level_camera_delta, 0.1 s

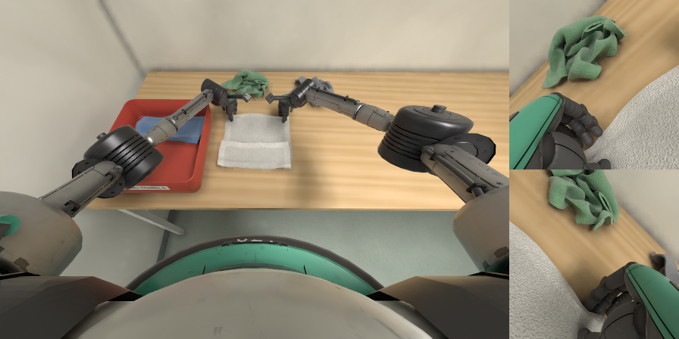R 124 539 575, 0 100 0, -14 0 99, 23, tips 15 25 124, 21 62 125, 4 65 125, -12 67 121, -28 67 109. L -98 539 584, 0 100 1, -14 1 -99, 26, tips 15 -25 124, 21 -67 125, 4 -64 126, -12 -64 122, -28 -67 109. Base. Head 0 57. Camera 1356, 0 87 49, 100 0 0

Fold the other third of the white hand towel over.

R501503497500500500492t500504500i500496500m500495500r500496500l500495500 L499502496500500500490t500495500i500505500m500506500r500506500l500505500 B500500500
